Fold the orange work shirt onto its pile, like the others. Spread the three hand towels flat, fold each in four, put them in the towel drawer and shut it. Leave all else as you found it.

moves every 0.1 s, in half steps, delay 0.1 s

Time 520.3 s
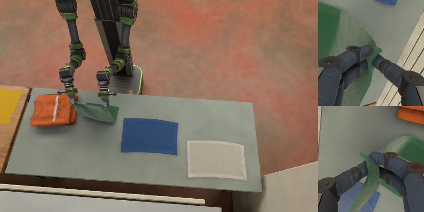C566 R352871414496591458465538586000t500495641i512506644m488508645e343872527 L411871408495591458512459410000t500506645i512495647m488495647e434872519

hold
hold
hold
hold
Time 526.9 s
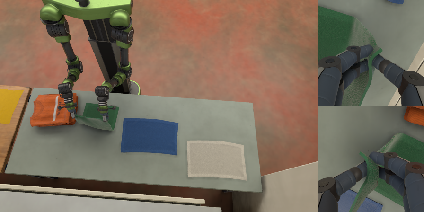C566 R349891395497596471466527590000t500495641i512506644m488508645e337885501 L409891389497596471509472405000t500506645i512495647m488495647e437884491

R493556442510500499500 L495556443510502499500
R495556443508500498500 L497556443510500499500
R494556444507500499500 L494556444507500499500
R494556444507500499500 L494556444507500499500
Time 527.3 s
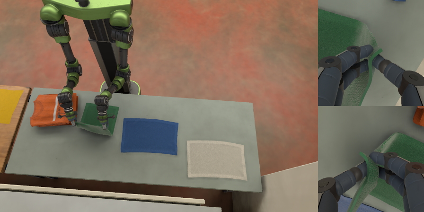C566 R348902384498597477466521592000t500495641i512506644m488508645e337882493 L408902379498597478508478403000t500506645i512495647m488495647e435882483

R494554444507500499500 L494556444507500499500
R495554443507500499500 L495554443507500499500
R495556443507500499500 L495556443507500499500
R494556444509500500500 L497556443509500500500
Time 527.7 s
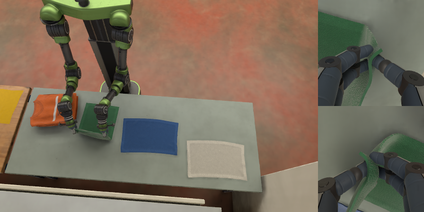C566 R347912374498598483466516593000t500495641i512506644m488508645e337879483 L406912368499598483508483402000t500506645i512495647m488495647e432878474

R496556445510500499500 L496556445509500500500
R496556445508500498500 L496554445507500499500
R496554445507502499500 L495552447507500499500
R495544454504502500500 L495544454507500499500
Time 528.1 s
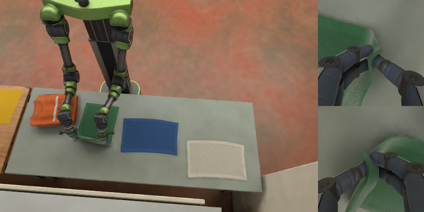C566 R346923364499599489467510594000t500495641i512506644m488508645e337873472 L406923358499599488508489401000t500506645i512495647m488495647e430872463

R496532466504500500500 L496534466
R496518482 L499518481
R498506495
hold
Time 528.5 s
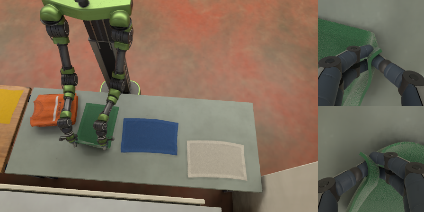C566 R345929357499600492467507594000t500495641i512506644m488508645e337868466 L405929352499600492508492401000t500506645i512495647m488495647e429868457

L501498503
hold
hold
R501500503 L501498503 B501500500
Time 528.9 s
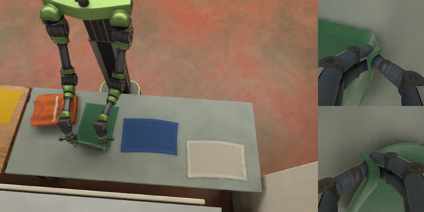C566 R345929358499600491467508594000t500495641i512506644m488508645e337868466 L405929352499600491508491401000t500506645i512495647m488495647e429868457

R501498507 L501498507 B502500500
R502498513 L502498513 B504500500
R502498517 L502498517 B507500500
R502498522 L502498522 B509500500
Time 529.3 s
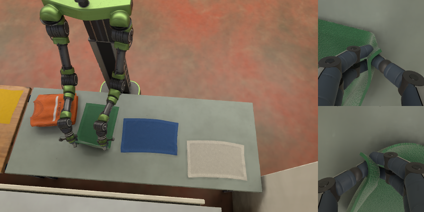C566 R346929358499600491467508594000t500495641i512506644m488508645e337870465 L405929352499600491508491401000t500506645i512495647m488495647e429869457

R503498524 L502500526 B511500500
R503500529 L502498530 B512500500
R504500534 L502498533 B513500500
R503498536 L503498536 B514500500
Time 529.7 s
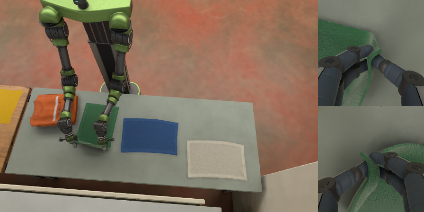C566 R345929357499600491467508594000t500495641i512506644m488508645e337873465 L405929351499600491508491401000t500506645i512495647m488495647e429872457

R503498540 L503500540 B515500500
R503498540 L503500540 B515500500
R503498540 L503498540 B515500500
R504498539 L505498541 B516500500
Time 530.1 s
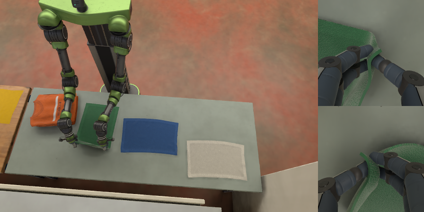C566 R345929357499600491467508594000t500495641i512506644m488508645e336877465 L405929351499600491508491401000t500506645i512495647m488495647e430876457

R504498539 L504498539 B515500500
R503498536 L505500537 B514500501
R503498536 L503500536 B513500501
R504498534 L502496533 B512500500
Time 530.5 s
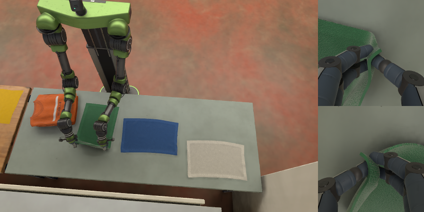C566 R346929357499600491467508594000t500495641i512506644m488508645e335879465 L405929351499600491508491401000t500506645i512495647m488495647e431879456

R503500531 L503498529 B511500499
R502498526 L503498524 B509500500
R501498519 L503500520 B507500500
R501498514 L501498514 B505500500
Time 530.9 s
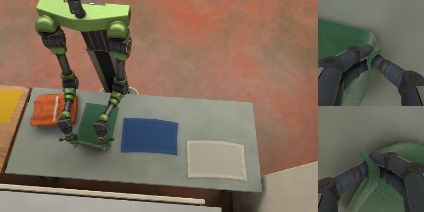C566 R346929357499600491467508594000t500495641i512506644m488508645e335881465 L405929352499600491508491401000t500506645i512495647m488495647e432881456

R501498510 L500498512
L501498507
hold
hold
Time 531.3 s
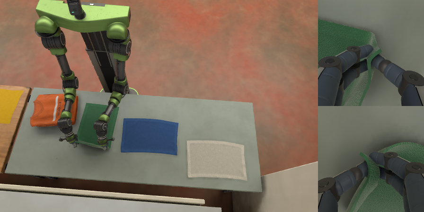C566 R346929358499600491467508594000t500495641i512506644m488508645e335881465 L405929352499600491508491401000t500506645i512495647m488495647e432881456

hold
hold
R499506493 L501506494
R500512487 L500512487
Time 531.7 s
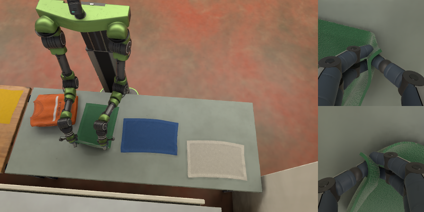C566 R346929358499600491467508594000t500495641i512506644m488508645e335881465 L405929352499600491508491401000t500506645i512495647m488495647e432881456

R500522475503498499500 L500522475503498499500
R498530467 L499530465
R497534460503496499500 L501534457504496500500
R498536458503496499500 L501536457
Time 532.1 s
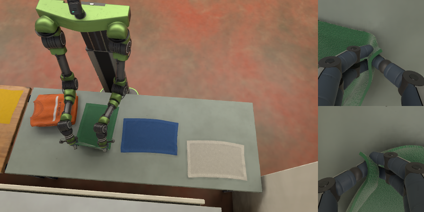C566 R345933353499600493466506594000t500495641i512506644m488508645e335879459 L405933347499600493509493401000t500506645i512495647m488495647e430878450

R498534458502496501500 L499534456503496499500
R498532458502498501500 L498532458503498499500
R496530457 L497530455
R497528455 L499528456
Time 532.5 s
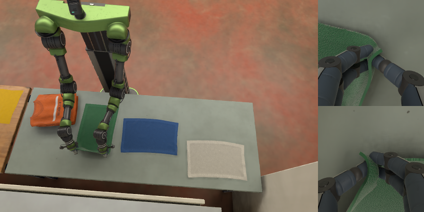C566 R345940345499600495464505593000t500495641i512506644m488508645e335874449 L405940339500600495511495401000t500506645i512495647m488495647e428873440

R496522461 L498522462
R497514471 L497516471
R498506483 L499508486
hold
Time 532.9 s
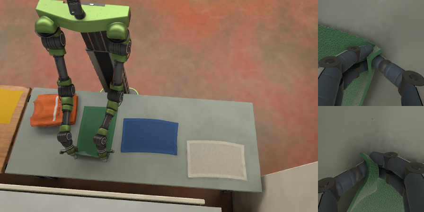C566 R344944338499600495464504593000t500495641i512506644m488508645e335869441 L404944332500600495511495401000t500506645i512495647m488495647e426868433

hold
R500498504
hold
R499500502t500515492i500487494 L500498500t500475484m500521488
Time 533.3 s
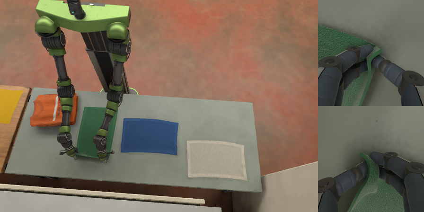C566 R344944337499600495464505593000t500495641i512506644m488508645e335868441 L404944332500600495511495401000t500506645i512495647m488495647e426868433

R500500496t500509496i500492496m500490495 L499498493t500483490i500513493m500514492
R499498486t500497501i500502500m500500499 L499498486t500494496i500505497m500505496
R500494479t500481504i500517502m500515501 L498496478t500511500i500489499m500489499
R497492476t500486505i500511503m500508502 L499494477t500505501i500496500m500496500
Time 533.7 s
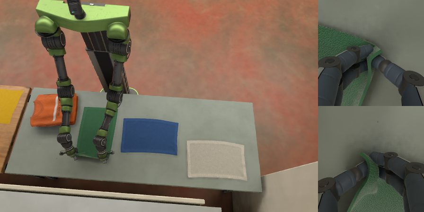C566 R344944336499600495464505593000t500494641i512508644m488509645e335866438 L404944330500600495511495401000t500506645i512494647m488494647e426865430

R496492475t500479504i500517502m500516502 L502490476t500514501i500487500m500488500
R493490476t500493502i500506501m500506501 L504490477t500506501i500494501m500495501
R492486477t500489500i500511500m500512500 L505486478t500512500i500488500m500488500
R492484482t500488500i500513500m500513500 L504482480t500516500i500484500m500483500
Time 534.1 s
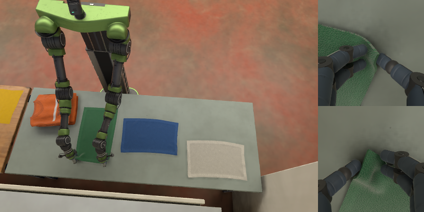C566 R343943331499600495464505593031t500475646i512523647m488523647e335861432 L404943325500600495511495401016t500518646i512484647m488484647e425860424

R493472487 L503474486t500518500i500481500m500481500
R497462494 L501464494i500486500
R499452502 L501454503
R502448508 L500448509
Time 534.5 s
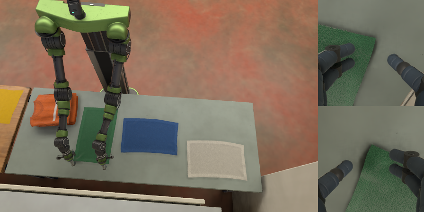C566 R342939328499600495464505593053t500464646i512535647m488534647e334861432 L404939322500600495511495401051t500535646i512466647m488467647e425860423

R502452513 L500452512
R503464515 L501462514
R500478512 L503478511
hold
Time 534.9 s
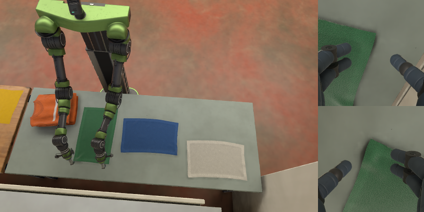C566 R342931330499600494464505593054t500464646i512535647m488535647e334864436 L404931323500600495511495401054t500536646i512465647m488465647e426863427

L501496503
hold
hold
hold
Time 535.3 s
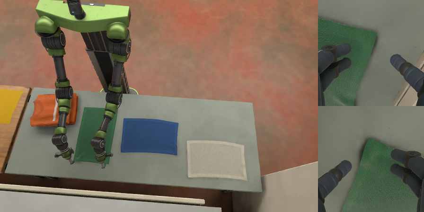C566 R342931330499600495464505593054t500464646i512535647m488535647e334864436 L405930324500600495511495401054t500536646i512465647m488465647e426863427

hold
hold
hold
L503498504
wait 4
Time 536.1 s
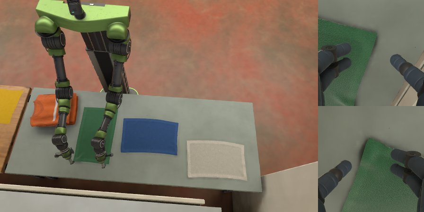C566 R342931330499600495464505593054t500464646i512535647m488535647e334864436 L405930324500600495511495401054t500536646i512465647m488465647e426864427

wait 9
R503504504502498501500t500501500i500499500m500499500 L497506505500502500500t500499500i500501500m500501500
R506514506503496499500t500504500i500496500m500496500 L494514511502504501500t500494499i500504499m500504499
R510524508504496500500t500504499i500497499m500497499 L490526515504508500500t500496500i500503500m500504500
R510534510505496498500t500511497i500491498m500491498 L489532517504510500500t500495499i500504499m500504499
R510540510507494499500t500505500i500495500m500495500 L488538518505512498500t500487497i500510498m500511498
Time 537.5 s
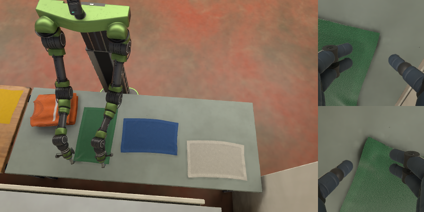C566 R343934330499600497462503592048t500467645i512532646m488532647e335863434 L404934325500600497508497400048t500532645i512468646m488468646e426863427

R510542510505494498500i500496501 L489542517505512498500t500496500i500504500m500505500
R509542509t500503500i500498500m500497500 L492544514504510500500t500500501i500500501m500500501
R507544508502498501500t500511497i500491498m500491498 L494544511t500496500i500504500m500503500
R503538506t500500501i500499500m500499500 L498536508t500502501i500501501m500500501
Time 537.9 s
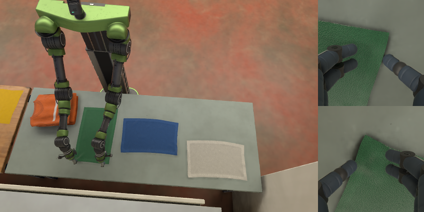C566 R345942332500600500459500591037t500473645i512527646m488527646e335859431 L402942328500600500501500400038t500527645i512472646m488473646e425862426

R503526504t500497501 L499526506
R500514504m500504501 L500514504
L500506504m500499500
hold
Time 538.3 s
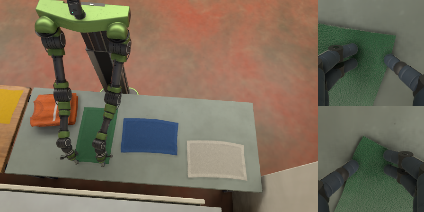C566 R345947332500600500459500591036t500473645i512526646m488526646e335857428 L401947328500600500500500400037t500528646i512473647m488473647e424860424

R500498504
hold
Li500499500
Ri500501500m500501500
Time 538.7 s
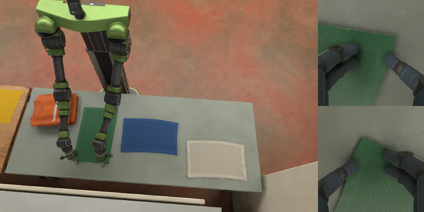C566 R345947332500600500459500591037t500472645i512526646m488526646e335856428 L401947328500600500500500400038t500528646i512474647m488473647e424860424

R500500504 L501500503
R500502504i500502501m500501501 L501502503
R500502504 Lm500499500
R500502504i500501500 L501502503t500499500
R499504506t500507499i500494499m500495499 L502502505t500493498i500504499m500505499
